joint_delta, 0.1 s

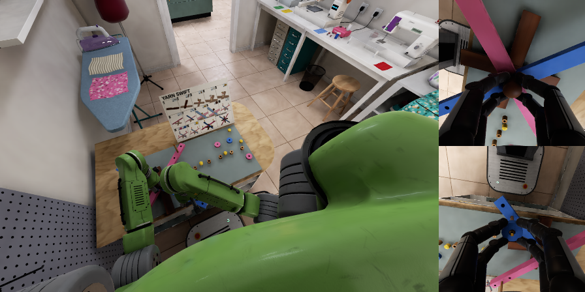R joints -50 -41 68 91 109 160 60, 264 22 168, 0 0 -100, -17 99 0, 13, tips 19 -14 145, 18 15 146, -18 15 146, -18 -14 146. L joints -6 -40 76 65 136 127 -20, 407 160 104, 0 -1 -100, 95 32 0, 8, tips 18 13 147, 18 -11 146, -18 -10 145, -18 10 146. Torso joints 697. Base. Camera 93 -28 818, 47 -21 -86, -42 -91 0

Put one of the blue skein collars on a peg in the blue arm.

R501524451519518480517488t498508497i502485494m502486495r502516493 L500500500500500500500492t499497499i502505498m502502499r502497499 B500500500
